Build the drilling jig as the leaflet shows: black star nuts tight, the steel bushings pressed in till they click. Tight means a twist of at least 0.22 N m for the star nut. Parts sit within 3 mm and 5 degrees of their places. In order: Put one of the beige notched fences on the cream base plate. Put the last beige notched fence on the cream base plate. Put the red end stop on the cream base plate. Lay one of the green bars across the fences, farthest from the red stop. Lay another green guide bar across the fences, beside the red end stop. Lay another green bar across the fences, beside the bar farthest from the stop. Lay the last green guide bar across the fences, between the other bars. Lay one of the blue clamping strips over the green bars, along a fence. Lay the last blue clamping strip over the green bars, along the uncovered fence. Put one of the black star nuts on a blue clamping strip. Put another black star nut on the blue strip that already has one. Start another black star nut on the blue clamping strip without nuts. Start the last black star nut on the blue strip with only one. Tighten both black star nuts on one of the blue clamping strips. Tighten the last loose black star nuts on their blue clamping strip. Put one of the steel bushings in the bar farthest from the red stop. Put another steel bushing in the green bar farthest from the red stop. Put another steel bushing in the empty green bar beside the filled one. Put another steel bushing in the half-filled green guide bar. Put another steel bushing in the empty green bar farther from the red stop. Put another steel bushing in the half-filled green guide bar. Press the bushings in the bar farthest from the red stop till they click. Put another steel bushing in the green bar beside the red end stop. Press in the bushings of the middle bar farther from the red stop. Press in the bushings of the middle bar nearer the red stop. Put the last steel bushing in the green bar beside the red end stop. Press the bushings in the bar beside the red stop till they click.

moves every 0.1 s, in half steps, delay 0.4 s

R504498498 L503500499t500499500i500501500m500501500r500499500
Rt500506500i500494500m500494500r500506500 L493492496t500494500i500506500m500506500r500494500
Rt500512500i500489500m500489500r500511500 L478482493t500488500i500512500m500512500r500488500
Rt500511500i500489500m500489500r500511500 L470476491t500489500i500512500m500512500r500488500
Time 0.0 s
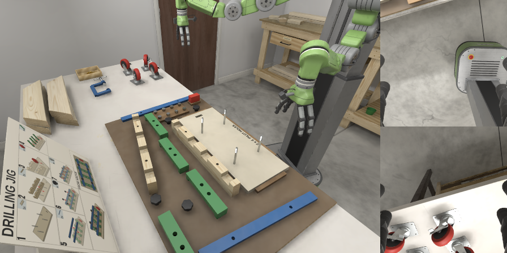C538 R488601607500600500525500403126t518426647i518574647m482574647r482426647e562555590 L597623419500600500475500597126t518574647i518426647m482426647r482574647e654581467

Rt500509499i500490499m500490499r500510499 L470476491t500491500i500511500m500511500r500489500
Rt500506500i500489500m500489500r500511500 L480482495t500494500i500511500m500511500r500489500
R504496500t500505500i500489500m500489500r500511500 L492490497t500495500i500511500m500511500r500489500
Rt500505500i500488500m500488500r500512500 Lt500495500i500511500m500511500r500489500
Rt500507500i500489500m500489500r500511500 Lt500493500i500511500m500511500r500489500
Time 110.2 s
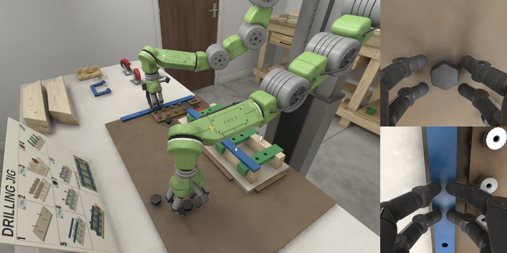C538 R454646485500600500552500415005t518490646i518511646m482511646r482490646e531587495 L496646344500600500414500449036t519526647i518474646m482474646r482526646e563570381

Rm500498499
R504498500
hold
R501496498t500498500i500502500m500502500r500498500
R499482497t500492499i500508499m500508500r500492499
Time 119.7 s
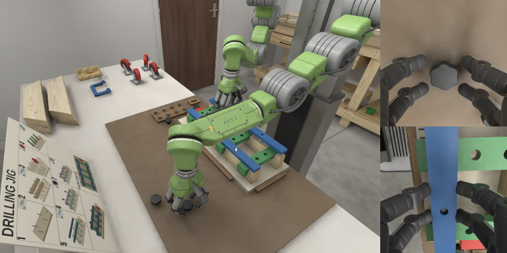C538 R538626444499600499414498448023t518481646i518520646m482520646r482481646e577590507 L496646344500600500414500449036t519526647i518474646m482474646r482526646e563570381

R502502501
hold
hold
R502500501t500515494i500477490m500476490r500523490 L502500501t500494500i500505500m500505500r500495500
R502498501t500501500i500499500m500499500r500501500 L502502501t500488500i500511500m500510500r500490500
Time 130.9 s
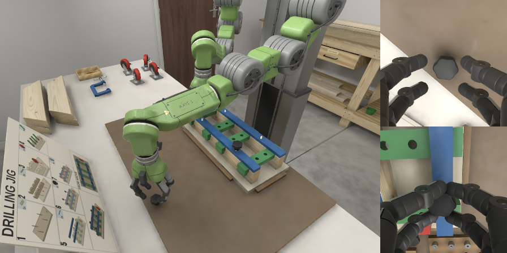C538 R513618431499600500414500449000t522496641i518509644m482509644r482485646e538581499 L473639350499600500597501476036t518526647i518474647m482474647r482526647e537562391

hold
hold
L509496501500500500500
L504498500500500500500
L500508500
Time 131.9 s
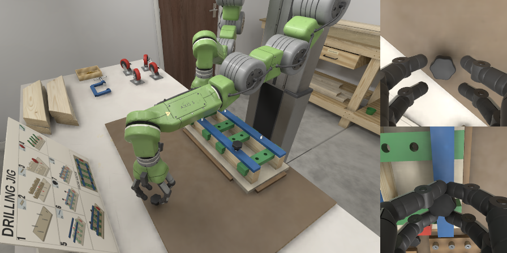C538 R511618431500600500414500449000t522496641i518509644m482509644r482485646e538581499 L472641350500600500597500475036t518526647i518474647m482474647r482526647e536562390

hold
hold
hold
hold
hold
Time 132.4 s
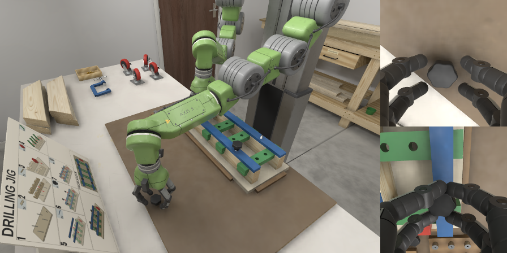C538 R511618431500600500414500449000t522496641i518509644m482509644r482485646e538581499 L472645349500600500597500475036t518526647i518474647m482474647r482526647e535564390

L502498504
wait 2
R501500503
R499508502
R497514501
R498514499
R500512500
R502512501
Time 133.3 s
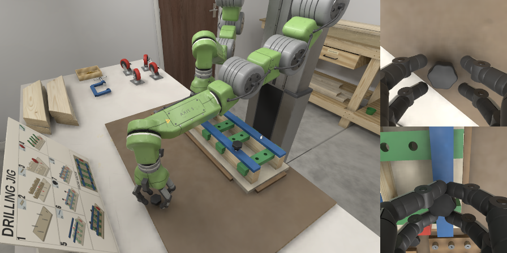C538 R511619431500600500414500449000t522496641i518509644m482509644r482485646e538581499 L472645349500600500597500475036t518526647i518474647m482474647r482526647e535564390

R502512504
R501510503
R500504500
hold
hold
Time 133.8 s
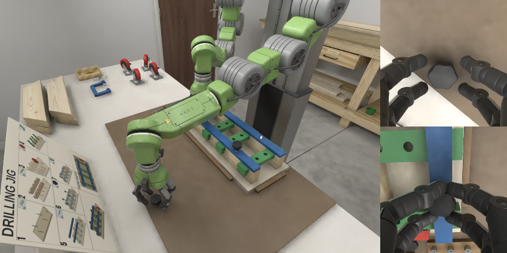C538 R511622431500600500414500449000t522496641i518509644m482509644r482485646e538583499 L472645350500600500597500475036t518526647i518474647m482474647r482526647e535564390

R502498501t498505497i500480489m500481490r500526487 L501500503t500494500i500506500m500507500r500494500
R502496501t498495501i500494496m500495497r500512494 L502502501t500488500i500512500m500512500r500488500
Rt499483504i500511501m500511502r500495500 Lt500487500i500512500m500513500r500488500
Rt498479505i500517502m500517503r500489501 Lt500495498i500507498m500507497r500493498
Rt498477505i500519503m500519503r500489501 Lt500486493i500520491m500521490r500480491
Rt498483503i500511502m500511502r500490501 Lt500476487i500534481m500535480r500467481
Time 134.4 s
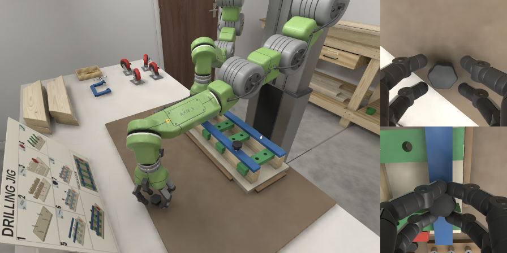C538 R511623431500600501414500449000t522496641i518509644m482509644r482485646e538584499 L472646350500600500597500475030t518523647i518477647m482476647r482524647e535564390

R501496503t498496501i500504501r500496501 Lt500472484i500538476m500539476r500462476
R501492503t498502500i500499500m500499500r500500501 L502496504t500472484i500537476m500538476r500462476
R499476502i500499500m500499500r500502500 L503482507500494500500t499473484i500537476r500462475
R497464505500492500500 L509466512500486500500i500536475m500537475
R477466519500464500500t500501500 L519460523500468500500t497486491i500531480m500532479r500463477e524512522
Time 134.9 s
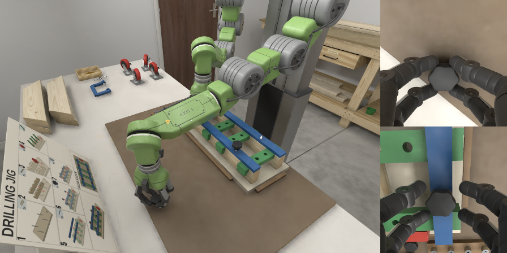C538 R511623431500600500414500449041t520470647i518527647m482527647r482473647e538584499 L472646349500600500597500475009t519513645i518488645m482488645r482513645e535564390

R455482531500434500500 L529466536500450500500t497489493i500528483m500529482r500466480
R439502540500416500500 L534468544500438500500
R432518543500408500500e490502508 L535470547501432498500t497490494i500526485m500528484r500467482e519508519
R429522541499404502500 L533470546501430498500
R425526539499404502500 L534472544500430500500t497491495i500525486m500526485r500469483
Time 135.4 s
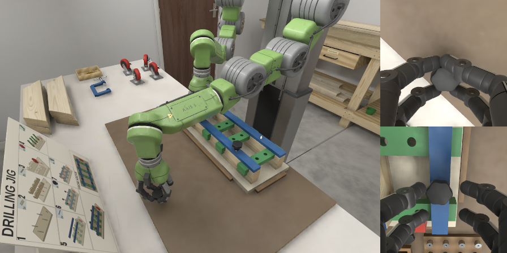C538 R507616433500600500424500435037t518474647i518526647m482526647r482474647e537577500 L474640352500600500600500491000t521503641i518491643m482490644r482515646e541567394

R427526540501404503500e482510499 L536472545501432498500i500524487
R429526541501404503500 L536470545501432498500t497492495i500523487m500525485r500470483
R429526541501404503500 L535470547501432498500m500524486r500471484
R428524543499404502500 L538470546501430498500t497493496i500522488m500523487r500471485
R429524544499404502500e473506495 L536470545503430499500
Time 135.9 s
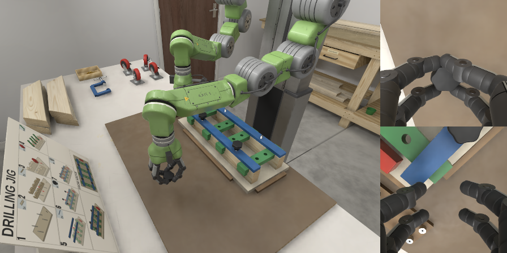C538 R489621443501600499497499400037t518474647i518526647m482526647r482474647e535578502 L483632364499600499587501550000t521503641i518491644m482490645r482515646e551568403

R428524545501404503500e471506494 L535472547503432499500t497492496e534502525
R430526547501404503500e472498497 L535472547501432498500e532516524
R433526546501404503500e471490499 L536472545501430498500e530518523
R438524549499404502500 L534470544501430498500e529512522
R442524549499404502500 L534472544501432498500e528510519
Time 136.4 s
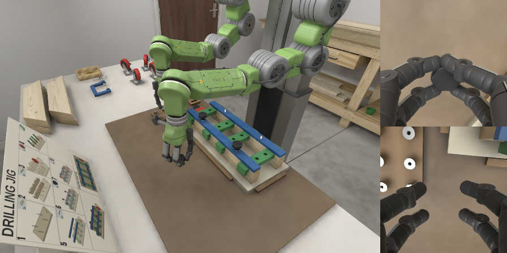C538 R470628454501600499574499433037t518474647i518526647m482526647r482474647e528578501 L492624375499600500543501590000t521503641i518491644m482490645r482515646e562566411

R448522548501410503500 L533472543503436499500t497493496i500521489m500522488r500472486e525508517
R454522545501418503500 L532476540503442499500e521508515
R466516533501438503500 L525482529501454498500e514506511
R480510521499458502500 L516490519501470498500i500520489r500473486e506504506
R492504509499478502500 L508494510501484498500
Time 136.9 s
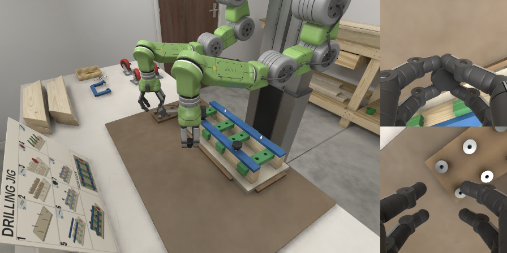C538 R453635466501600500599499512037t518474647i518526647m482526647r482474647e520576501 L500617386499600499483501599000t521503642i518491644m482490645r482515646e571570418

R500500504 Lt497499499i500512494m500514493r500480491
R502498501 Li500512495r500481492
Lr500480491
Lt497496498i500515493m500516492r500477490
Lm500517491r500477489
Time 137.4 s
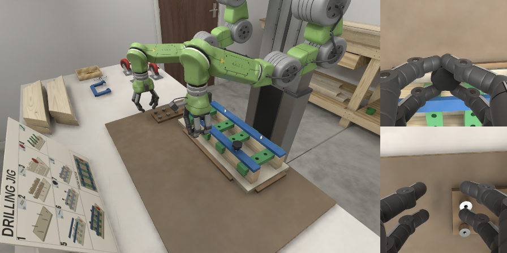C538 R446639473501600500586500551037t518474647i518526647m482526647r482474647e517575502 L504613392500600500455500589000t521503642i518491644m482490645r482516646e574571420

hold
L503500499
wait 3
B497501500
B489504500
B477509500
B464514500
B453518500
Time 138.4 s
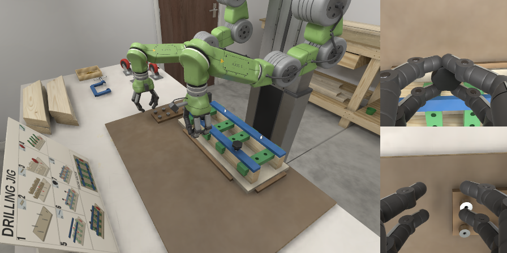C538 R446639473500600500586500551037t518474647i518526647m482526647r482474647e518575502 L504614392500600500455500589000t521504642i518491644m482490645r482516646e574571420

B445521500
B440523500
B439523500
B440523501
B445521501
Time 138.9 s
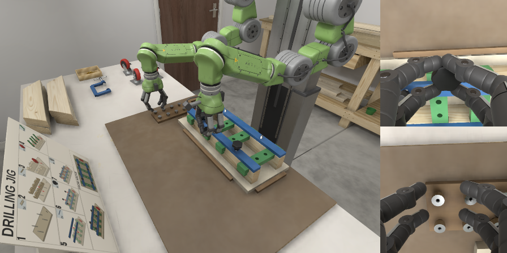C538 R463639476501600500586500551037t518474647i518526647m482526647r482474647e539575506 L521614395500600500455500589000t521504642i518491644m482490645r482516646e595571424

B452519500
B461515500
B471511500
B484506500
hold
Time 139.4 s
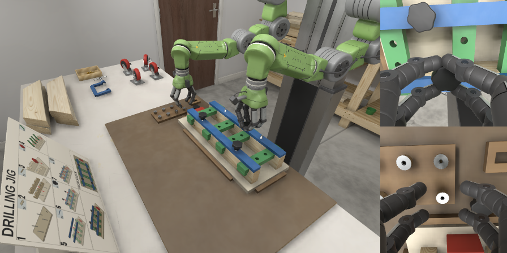C538 R496639481500600500586500551037t518474647i518526647m482526647r482474647e569575511 L555614400500600500455500589000t521504642i518491644m482490645r482516646e625571429

hold
hold
hold
hold
hold
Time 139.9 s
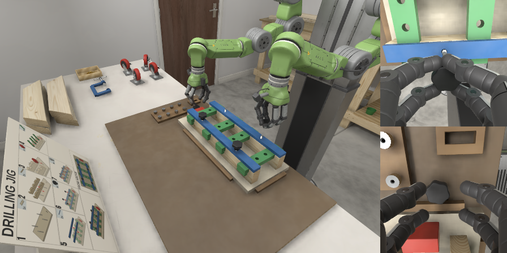C538 R508638483500600500586500551037t518474647i518526647m482526647r482474647e578575513 L566613402499600500455500589000t521504642i518491644m482490645r482516646e634571430

hold
hold
hold
hold
R499514497
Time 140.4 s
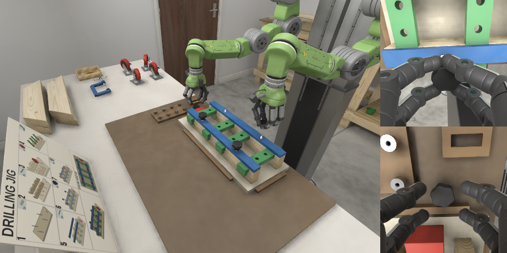C538 R507638483500600500586500551037t518474647i518526647m482526647r482474647e578575513 L565613402500600500455500589000t521504642i518491644m482490645r482516646e634571430

R500528493
R501532494
R501528498
R502516501
hold
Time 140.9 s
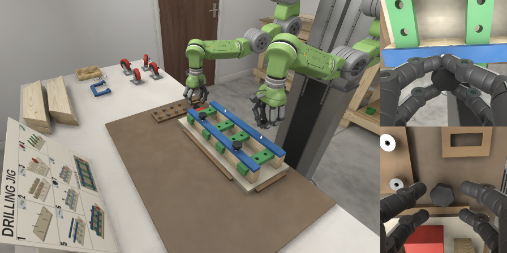C538 R506641483501600500586499551037t518474647i518526647m482526647r482474647e577576512 L564614402500600500455500589000t521504642i518491644m482490645r482516646e634571430

hold
hold
hold
hold
hold
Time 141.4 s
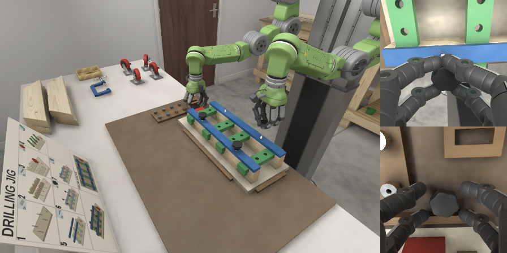C538 R506646482500600500586500551037t518474647i518526647m482526647r482474647e577578512 L565614402500600500455500589000t521504642i518491644m482490645r482516646e634571430

hold
L500512500
R503498502 L499526497
Re500498500 L499528497e497524498
L499524497
hold
L502504501
hold
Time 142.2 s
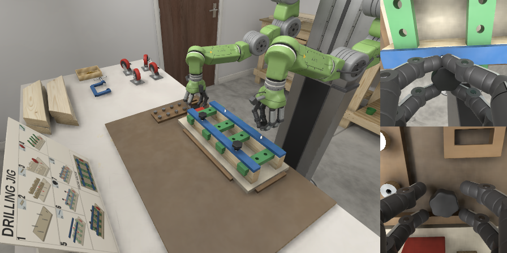C538 R506646482500600500586500551037t518474647i518526647m482526647r482474647e577578512 L564617402500600500455500589000t521504642i518491644m482490645r482516646e634574430

hold
L505502499
L507508497
L507510497
L504510500
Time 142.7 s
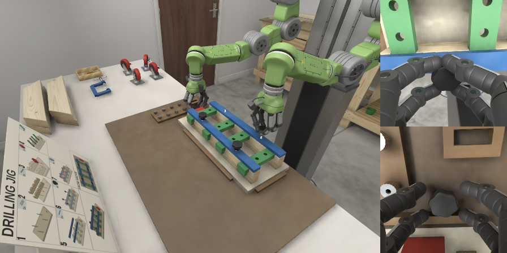C538 R506646482500600500586500551037t518474647i518526647m482526647r482474647e577578512 L564620402500600500455500589000t521504642i518491644m482490645r482516646e634575430

L502512501
L502512501
hold
hold
R503502499t500503500i500497500m500497500r500503500 Lt497492496i500520489m500522488r500472486
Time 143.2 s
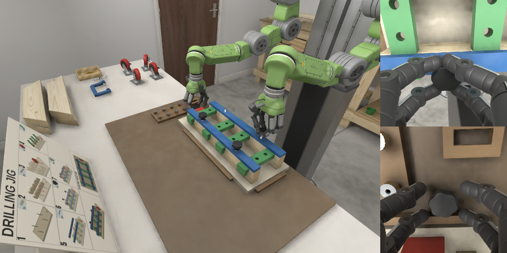C538 R506646482500600500586500551037t518474647i518526647m482526647r482474647e577578512 L565622401500600500455500589000t521504642i518491644m482490645r482516646e634577430

Rt500509500i500491500m500491500r500509500 Li500521489m500523487r500470485
R500502500t500513500i500488500m500487500r500513500 Lt497490494i500524486m500526484r500468482
Rt500506500i500494500m500494500r500506500 Lm500525485r500468483
R502498501t500509496i500486495m500486495r500514495 Lt497491495i500523487
Rt500519490i500472486m500471485r500528485 L502502501
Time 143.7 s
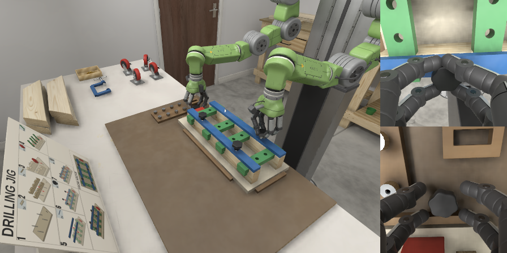C538 R506646482500600500586500551034t518475647i518525647m482525647r482475647e577578512 L565623401500600500455500589000t521504642i518491643m482490645r482516646e634577430

Rt500529483i500461475m500459473r500540474
R503496499t500523488i500469482m500467481r500532481
R503480499t499518491i500473485m500472485r500529485
R504458498502494501500i500475487
R513440487500478500500
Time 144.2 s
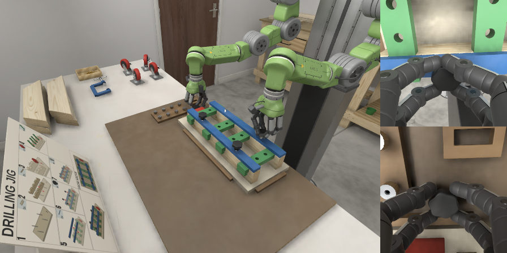C538 R506646482500600500586500551010t519487645i518513645m482513645r482486645e577578512 L565623401500600500455500589000t521504641i518491643m482491644r482516646e634577430

R523430477500462500500t498517491i500473485m500470483r500531482e509484496 Le500500500
R531432468500450500500t498520489i500469481m500467479r500535479
R534438462500442500500t498522487i500466478m500463476r500538476
R535446461501436498500t498523486i500464476m500462474r500540474
R538452460501434498500
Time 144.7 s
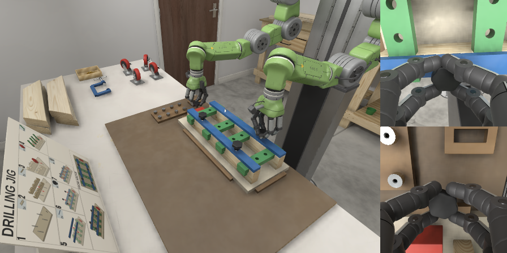C538 R508637480500600500580500560004t520491644i518511644m482512645r482486645e579574512 L565623401500600500455500589000t521504641i518491643m482491644r482516646e634577430

R539466458501432498500i500465476
R539480458500432500500
R540490457498430499500
R540494457499430497500
R540496457501430498500
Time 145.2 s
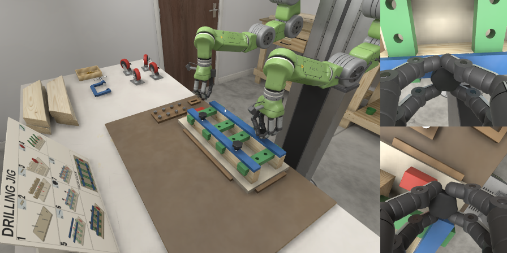C538 R516623471500600500538500593003t520491643i518510644m482512645r482486645e583568510 L565623401500600500455500589000t521503641i518491644m482491644r482515645e634577430

R540496457500430500500
R540496457498428499500
R539496458498430499500
R538496460498434499500
R536496463498440499500
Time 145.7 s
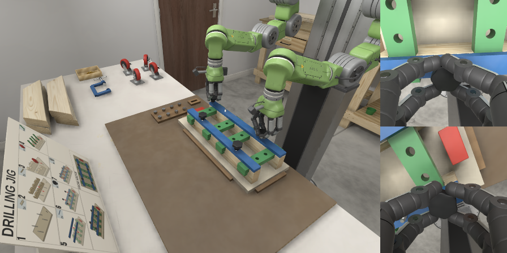C538 R527621459500600501475499597003t520491643i518510644m482512645r482486645e585569507 L565623401500600500455500589000t521503641i518491644m482491644r482516645e634577430

R527496474500454500500
R518496483500470500500
R510498492498484499500t498521488i500468480m500466478r500537477
Rt498515492i500476486m500473485r500529484
Ri500476487r500529485
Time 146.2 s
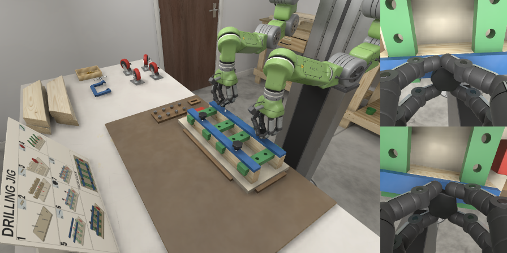C538 R536620448500600500426500567003t520491643i518510644m482512645r482486645e587568505 L565623401500600501455500589000t521503641i518491644m482491644r482516645e634577430

hold
Rr500530484
R498504503e498512499 Le502500501
R497510505e498518499 Le502498501
R498512503e498518499 Le502498501
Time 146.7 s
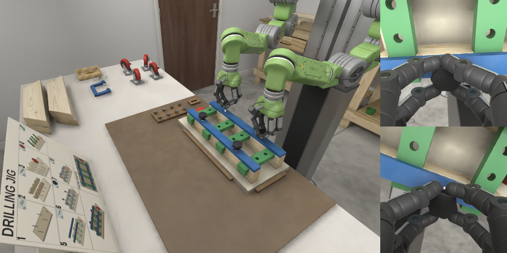C538 R538620446500600500419500559003t520491644i518510644m482512645r482486645e587568504 L565623401500600501455500589000t521503641i518491644m482491644r482516645e634577430

R502510501 L503500502499500502500
R502510501
R502512501
hold
Rt498516492i500474485m500471484r500531483
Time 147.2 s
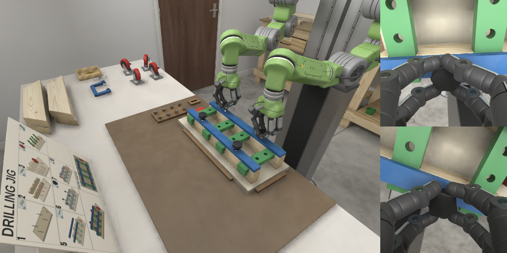C538 R537622447501600500419501559004t520491644i518510644m482512645r482486645e587572504 L565623401500600501454500589000t521503641i518491644m482491644r482515645e634576430

Rt498519489i500470481m500468480r500535479e500514500
Rt498522487i500467478m500464476r500538475 Lm500524486r500470484
Rt498523486i500465477m500463475r500540474
R503502502501504503500 L502500501499504502500
R503500502501528503500i500466477 L502498504499526502500
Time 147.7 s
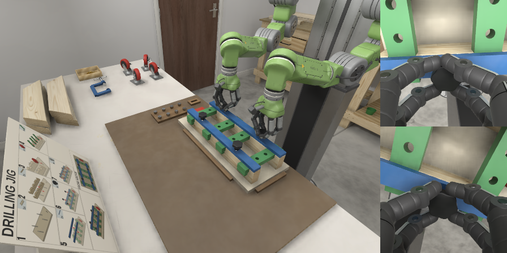C538 R537624447501600500419501559003t520491644i518510644m482512645r482486645e587573504 L565623401500600501454499589000t522503641i518491644m482491644r482515645e634576430

R503498502500556500500 L501498505497556501500
R503498502500588500500t498522487r500539475 L501498505497588501500
R503498502500610500500 L501498505499610502500
R503498502500620500500 L504498505499622502500
R502498501500622500500t498521487i500466478m500464476r500538476 L504498505499624502500
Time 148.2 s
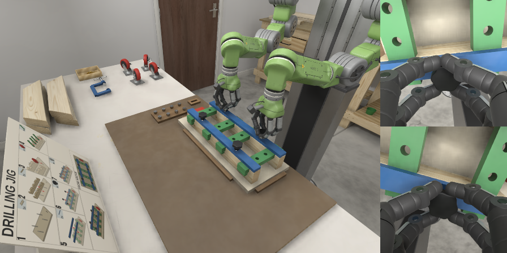C538 R537624447500600500432500573003t520492643i518510644m482512645r482486645e587574504 L565623401500600501472500596000t522503641i518491644m482491644r482515645e634577430

R502498501500624500500 L506498506500626500500
R502498501499624502500e494512494 L507498504502626501500i500523487r500471485e498508499
R502498501502622501500e498500499 L508498502502624501500e500500500
R502498501502622501500 L508498502500624500500t497493496i500523488m500524487r500472486
R499498502500622500500 L506498501500624500500e502500501
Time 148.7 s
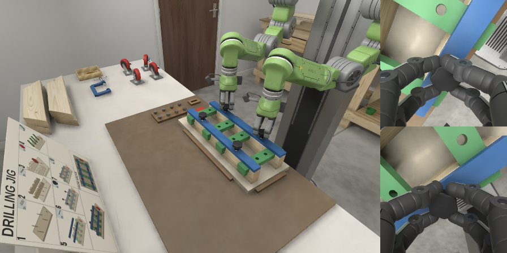C538 R537624447501600500529500596002t521492643i518510644m482512645r482486645e586580504 L564623401500600500568500573000t522503641i518490644m482490645r482515645e633581430

R499498502500624500500 L507498500502624501500
R499498502502622501500e494510494 L508498498502624501500t497494497i500522489m500523488r500473487e501500498
R499500502502622501500e498500496 L508498498500624500500i500521489m500523488r500474488e501498498
R499500502500622500500 L507498497498622499500t497495497m500522488r500475488
R499498502500622500500e498504496 L507498497500622500500t497496497i500519490m500521489r500476489e497502498
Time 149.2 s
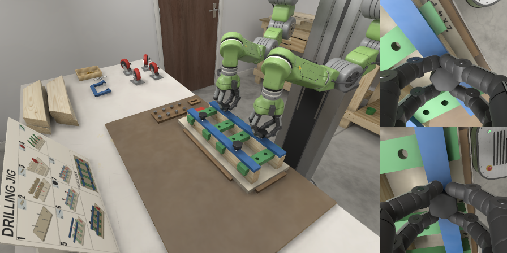C538 R537624447501600499599499517002t521492643i518510644m482512645r482486645e586583503 L564623402500600500596500472000t522502641i518490644m482489645r482515645e633582430

R499498502503622499500e498494499 L505498496500624500500t497497498i500518491m500519490r500477490e498496499
R501500503503622499500e498494499 L505498496498624499500i500517491m500518491r500478490
R500500504500622500500e500502500 L505498496498624499500t497498498i500517492r500479491e497500498
R500498504500624500500e499504502 L503498495498624499500i500516492e497496498
R500500504500624500500e500500500 L503498495500624500500e497496498
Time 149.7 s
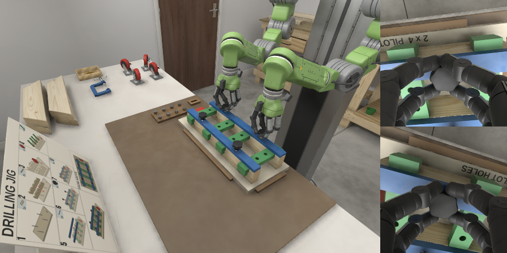C538 R537624447500600500560499420002t521492643i518510644m482512645r482486645e586584503 L564623402499600500518500402000t522503642i518490644m482489645r482515645e634582430

R500500504500622500500e500500500 L502498497498624499500t497497498i500518491m500519490r500477490e497498498
R500498504500622500500e500496500 L500498496498624499500t497495497i500520490m500521489r500475488
R502500504501622498500 L499498497498624499500t497494497i500521489m500522488r500474487e495502497
R502500504498624499500e497510498 L499498497498624499500e497496498
R502500504498624499500 L498498499497622501500
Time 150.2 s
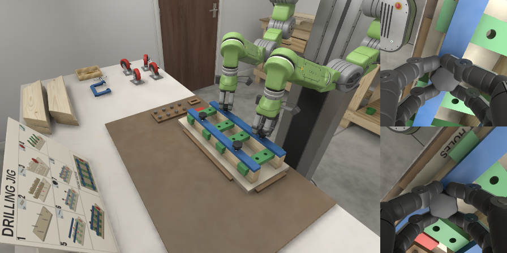C538 R537624447499600500456499410002t521492643i518510644m482512645r482487645e586584503 L565623402499600500420500439000t521503641i518490644m482489645r482515645e634582430

R502498504500624500500 L500498500499624502500t497495497r500475488
R501500505500614500500 L499498502500616500500i500520490m500521489
R500500504500570500500 L500498504498574499500
R500498504498528499500 L499498506t497496498i500518491m500520490r500476489
L499498506499506502500
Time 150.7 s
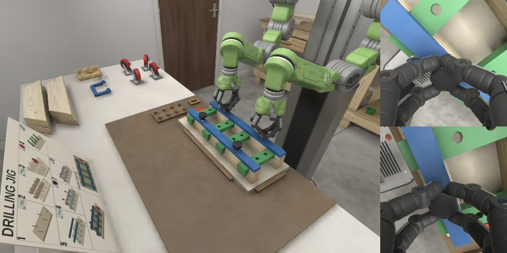C538 R537624447500600500400500500002t521492643i518510644m482512645r482486645e585587502 L565624402500600500410499543000t522503642i518490644m482490645r482515645e633584430

Rt498518490i500470482m500467480r500535480 Lm500519490
Rt498512494i500477488m500475487r500527486 Lr500477489
R501498505500498500500i500478488 Lt498497498i500517492m500518491r500477490
R502498504500496500500t498507497i500485493m500483492r500519491 L499498506500496500500t498501500i500511495m500512495r500484494
R505496503500494500500t498495501i500500499m500498498r500504498 L499498506500494500500t498511503i500498500m500499500r500497499
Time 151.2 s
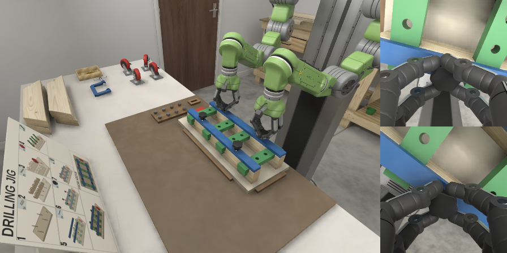C538 R537624447500600500405500531002t521492643i518510644m482512645r482486645e584589501 L565624401500600500429500570000t522503642i518490644m482490645r482515645e632588429

R505496503500490500500t498487503i500510502m500509501r500493501 L499498506500490500500t498518505i500489502m500489502r500506501
R505496503500484500500t498486503i500512502m500510501r500491501 L500498507499484502500t498520505i500487502m500488502r500508501
R502498504499462502500t498487502i500512502m500510501r500491501 L500498507499462502500t497522505i500487502m500488501r500508501
R501500503499436502500t499495501r500495501 L500498504498436499500t497511501i500493501m500494500
R501500503500408500500t500499500i500502501m500502501r500499501 L499498502498408499500t499501500i500498500m500499500r500501500
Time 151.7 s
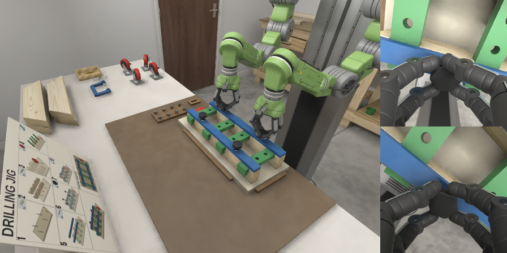C538 R537624447500600500404500527011t520487645i518514645m482515645r482484646e585588501 L565624401500600501426500567003t522506642i518487645m482487645r482516646e631588429

R502498501500388500500t500502500i500499500m500499500r500501500 L502498501500388500500t500497500i500501500
R502498501500378500500i500498500 L503498499499378502500t500496500
R502498501500376500500 L503498499500378500500
R502498501500376500500 L502498501500376500500
R502500501500376500500 L501498503500376500500
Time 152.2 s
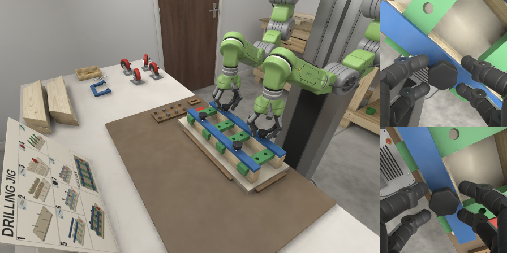C538 R537623447500600500407500464032t518476647i518524647m482524647r482477647e585586502 L564623402500600500400500509033t518525647i518476646m482477647r482523647e632585430

R502500501500376500500 L501500503500376500500
R502498501500378500500 L502500501500378500500
R502498501499378502500 L502498501500376500500e500488500
R502498501499376502500e501488503 L502498501500376500500e498500499
R502498501500376500500e500500500 L502498501500378500500e498502499
